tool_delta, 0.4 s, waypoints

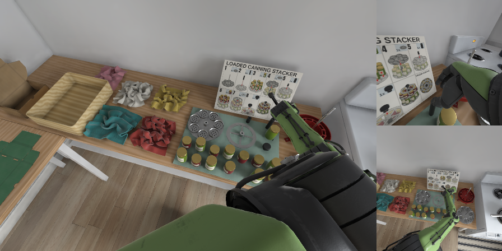R 465 706 542, -2 91 42, 96 -10 26, 33, tips 15 23 125, 24 71 125, 6 71 125, -10 41 66. Base. Head -25 57. Camera 883, 0 84 54, 100 0 0

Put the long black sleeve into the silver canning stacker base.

R486500534501500498501t500500500i500500500m500500500r500499499 B500500500
